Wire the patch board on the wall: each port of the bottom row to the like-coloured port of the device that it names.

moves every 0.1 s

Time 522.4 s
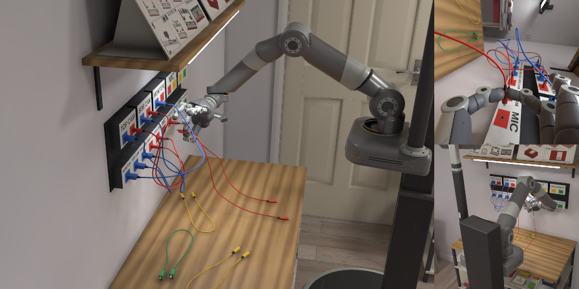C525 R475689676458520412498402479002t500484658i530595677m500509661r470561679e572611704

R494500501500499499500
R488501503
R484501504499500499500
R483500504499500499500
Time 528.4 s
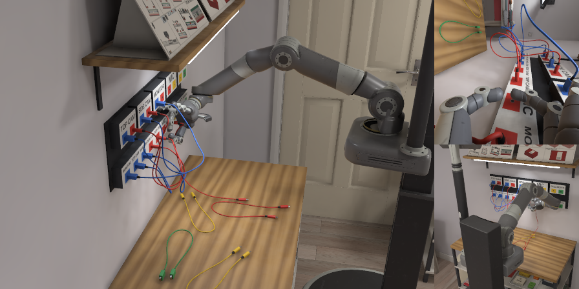C525 R461693681460523411492403479013t500481658i530625657m500517660r470608669e566625707

Rt500499500
R499485499t500494500m500505500
R502486499t500493500
R508488500t500492500
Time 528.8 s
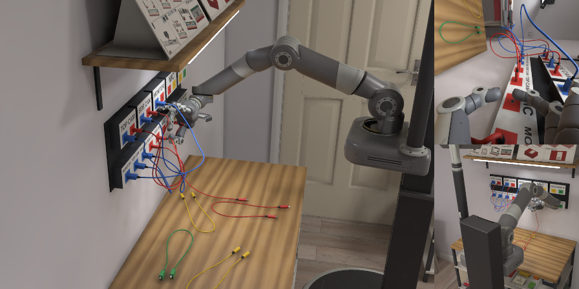C525 R461693681460523411491403479021t500476658i530625657m500521660r470609669e566624707

R516489502r500541455
R526489503t500498500r500541455
R535488504t500501500r500540455
R544485503t500502500
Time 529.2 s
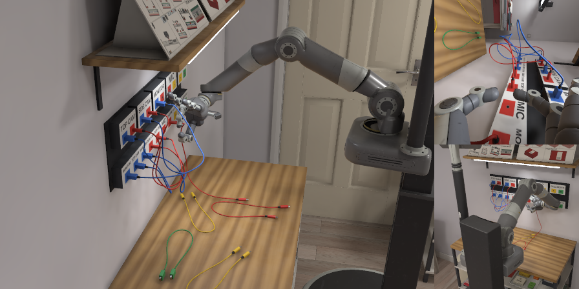C525 R473689682459522411493402479025t500474658i530625657m500522660r470636645e569616707

R551494502500499504500r500504495
R553498499502498503500r500494507
R558498496504496503500r500491510e521469490
R563499492509493505500r500490511e522469482
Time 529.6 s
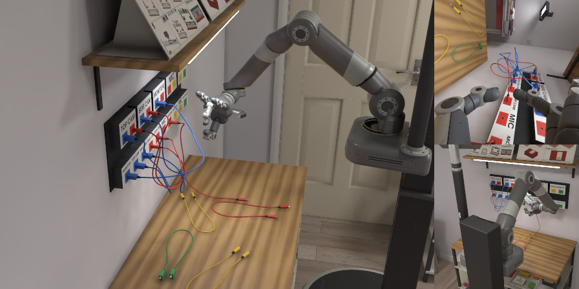C525 R496687681460524411499403474024t500475658i530625657m500522660r470631651e579601704

R563502488514490508500e524469477
R563506485518487510500e524471473
R562509485520484512500e525474471
R560511486520482512500r500499501e525477471
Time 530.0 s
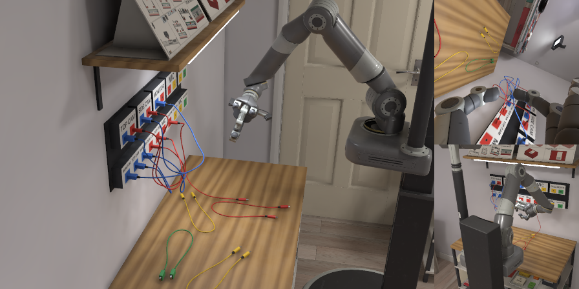C525 R520689675469539413519413454024t500475658i530625657m500522660r470626656e590588693

R557512487520480512500
R554513489520478513500
R551514491519477513500
R548515492519476513500
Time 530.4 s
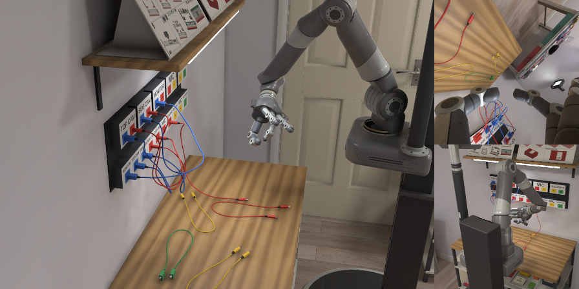C525 R546696670486560422555439443024t500475658i530625657m500522660r470625657e602580683

R544517493518474514500
R541518495517472514500e522490482
R537518497517471513500e521491483
R533518499516470513500e520492486
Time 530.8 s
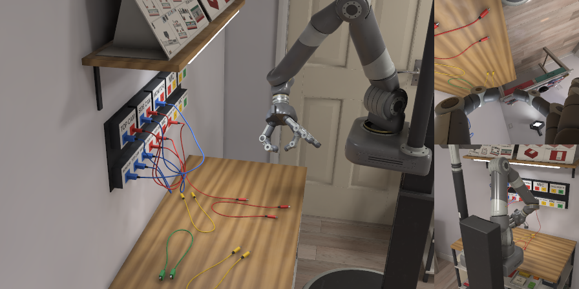C525 R563704668500577436587468462024t500475658i530625657m500522660r470625657e612575676

R530520500515469513500
R525521501514468512500
R521521502514466512500
R517522504513465512500
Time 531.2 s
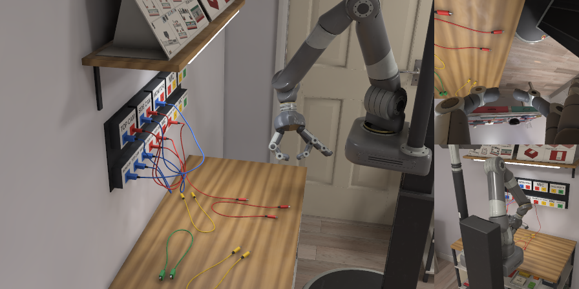C525 R573713669511589456599491506024t500475658i530625657m500522660r470625657e618573671

R514522505511465511500
R509523506510464510500
R505524506510463509500
R501525507510462509500
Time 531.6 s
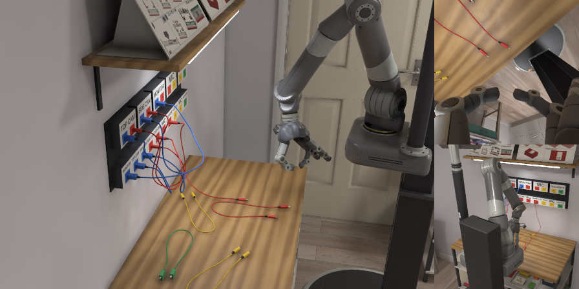C525 R577724672515596477582501558024t500475658i530625657m500522660r470625657e616575665

R497526508509461509500e489512478
R493527509508460508500
R489528509508460507500
R486529509507462506500
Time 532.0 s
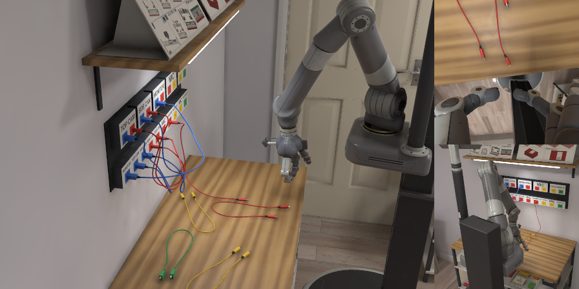C525 R573736677512599497533499594024t500475658i530625657m500522660r470625657e609581657

R485529509506465505500
R486530508505471504500
R488530505503479503500
R493527503502488502500
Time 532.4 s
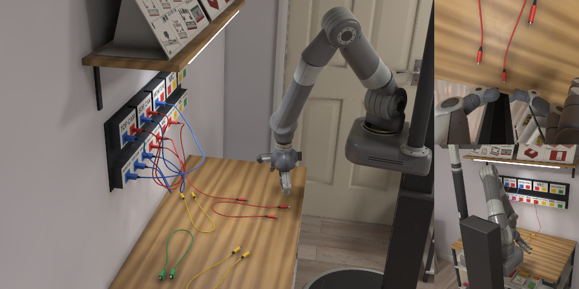C525 R567749680507600507494494600024t500475658i530625657m500522660r470625657e598589653

R497522502501495501500
R499514501
R500508501
hold
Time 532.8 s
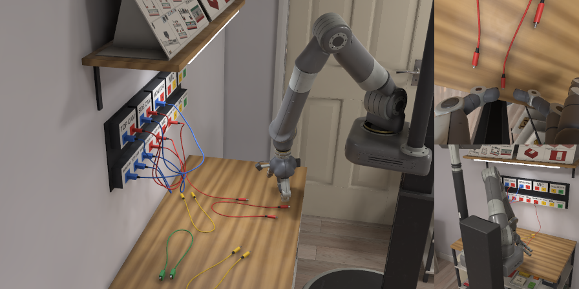C525 R567755680506600508492493599024t500475658i530625657m500522660r470625657e592594654

hold
hold
R500501500
R499504499
R499510498500500499500
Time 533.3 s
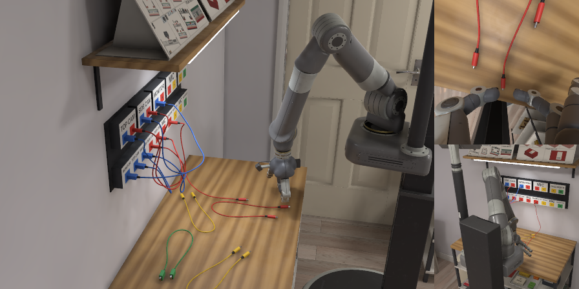C525 R567756680506600508492493599024t500475658i530625657m500522660r470625657e591595654

R498515498
R497517498500501499500
R498518498500501499500
R500517499
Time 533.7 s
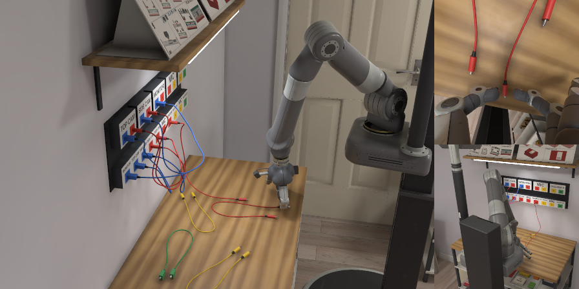C525 R566763679508599508492493599024t500475658i530625657m500522660r470625657e586601654

R500514500
R500512500
R500510500
R500507499
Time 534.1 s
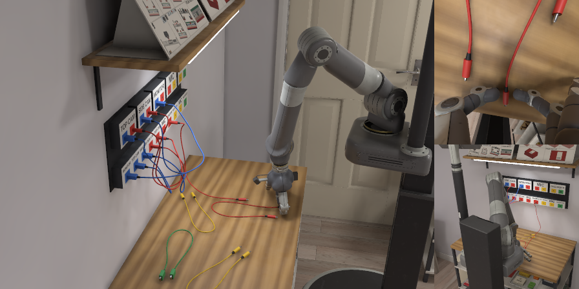C525 R566769679509599508492493599023t500476657i530625657m500522660r470625657e581605655

R499504501
Rt500499502
Rt500499503
hold
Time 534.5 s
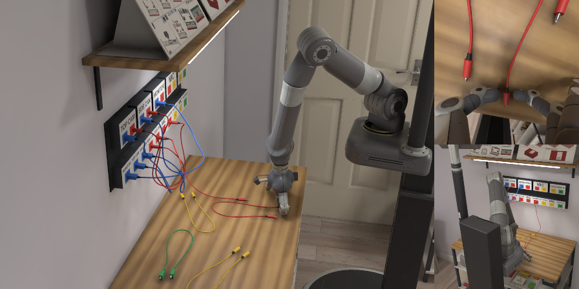C525 R566769679508599507492494599023t500476656i530625657m500522660r470625657e581605656

hold
Rt500503502m500495500
hold
Rm500495500
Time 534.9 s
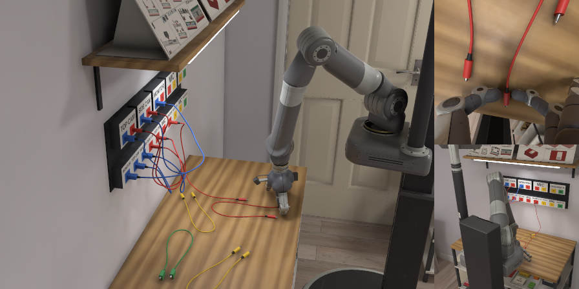C525 R566769678508599507492494600017t500478656i530625657m500519660r470625657e581605656

Rt500503502m500495500
Rm500495500
Rm500495500
Rt500502501m500495500
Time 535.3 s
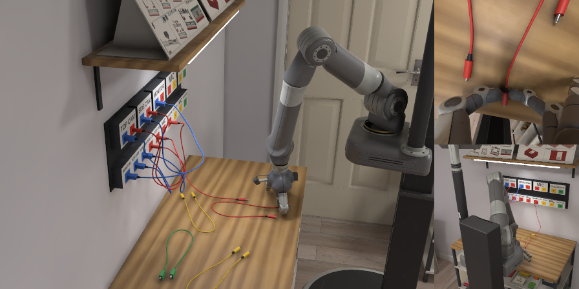C525 R566769678508599507492494600010t500480656i530625657m500513660r470625657e581605656

Rt500503501m500495500
Rm500495500
Rt500501500i500499501m500495498
Rt500508496i500496503m500484490r500496503
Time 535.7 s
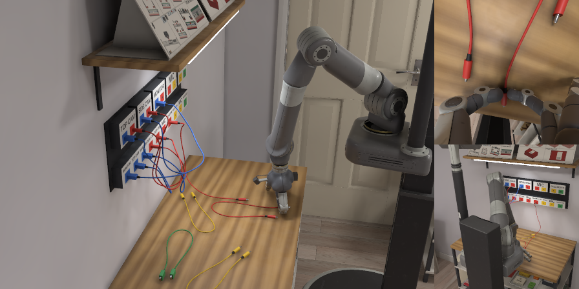C525 R566769679508599507492494600006t500481656i530625657m500511660r470625657e581605656

Rt500515491i500493506m500475481r500493506
Rt500517490i500492507m500473479r500492507
Rt500518491i500492506m500472481r500492506
Ri500492506m500473481r500492506
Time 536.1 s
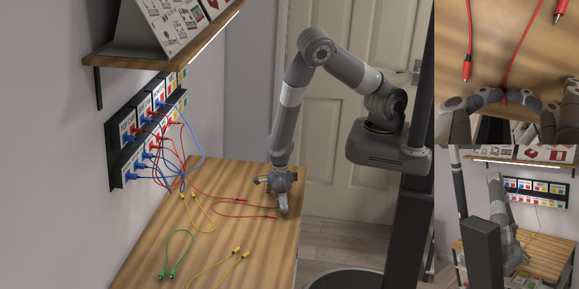C525 R566769679508599507492493599003t500483655i530616664m500509658r470615665e581605656

Ri500492506r500492506
Ri500492505r500492505
Ri500492505r500492505
Ri500493505r500495503
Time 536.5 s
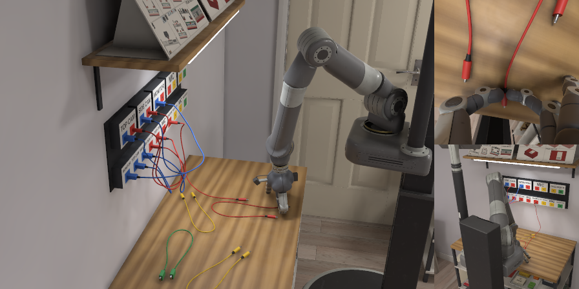C525 R566769679508599508492492599003t500483656i530613666m500509659r470607670e581605655

Ri500492505r500494503
R501500500
R501496500
R500490500t500517490i500492505m500472480r500493503
